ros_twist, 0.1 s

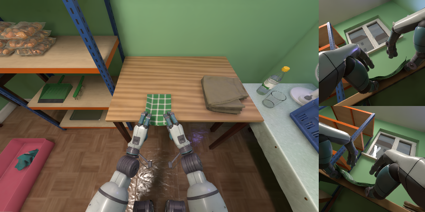R 525 -45 802, 87 35 -35, 32 13 94, 46, tips 22 24 153, 30 89 155, 6 91 154. L 527 65 801, 91 -24 -34, -32 10 -94, 45, tips 21 -24 153, 30 -90 154, 6 -89 154. Base. Head 0 54. Camera 209 0 1381, 58 0 -81, 0 -100 0

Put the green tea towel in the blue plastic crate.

right_twist: {linear: {x: -0.004, y: -0.004, z: -0.016}, angular: {x: 0.00, y: 0.00, z: 0.00}}
right_gripper: {position: 0.038}
right_thumb: {thumb_x: 0.000, thumb_y: 0.011, thumb_z: 0.000}
right_index: {index_x: 0.000, index_y: -0.016, index_z: 0.000}
right_middle: {middle_x: 0.000, middle_y: -0.013, middle_z: 0.000}
left_twist: {linear: {x: -0.005, y: 0.002, z: -0.010}, angular: {x: 0.00, y: 0.00, z: 0.00}}
left_gripper: {position: 0.038}
left_thumb: {thumb_x: 0.001, thumb_y: -0.012, thumb_z: 0.000}
left_index: {index_x: 0.000, index_y: 0.011, index_z: 0.000}
left_middle: {middle_x: 0.000, middle_y: 0.016, middle_z: 0.000}
cmd_vel: {linear: {x: 0.000, y: 0.000}, angular: {z: 0.00}}
head: {pan: 0.00, tilt: 0.00}
